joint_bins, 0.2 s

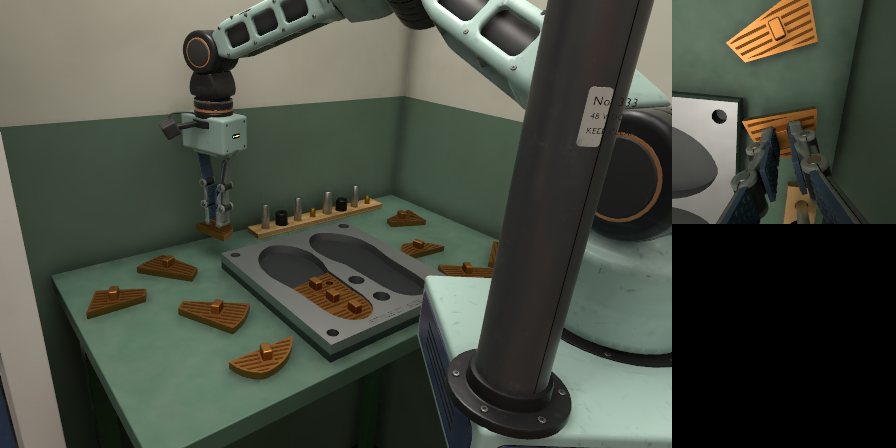R joints -28 61 37 63 -35 66 -84, 471 467 931, 0 1 -100, 52 85 1, 12. Torso joints 398. Base. Camera -376 280 1284, 92 -3 -39, -1 -100 5

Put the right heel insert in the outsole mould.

136 113 126 151 135 120 152 0 128 128 128 128
